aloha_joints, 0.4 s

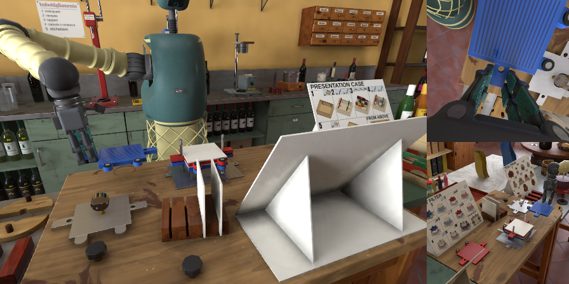R joints 117 53 56 98 109 74 -62, 764 -333 101, -2 9 -100, 99 17 0, 28. Torso joints 616. Base. Camera 1468 -117 388, -91 22 -36, 23 97 0
[2.041, 0.925, 0.973, 1.716, 1.905, 1.286, -1.088, 0.25, 0.616, 0.000, 0.000, 0.000]

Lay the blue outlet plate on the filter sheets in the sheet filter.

[2.100, 0.837, 1.016, 1.724, 1.980, 1.336, -0.976, 0.01, 0.616, 0.000, 0.000, 0.000]
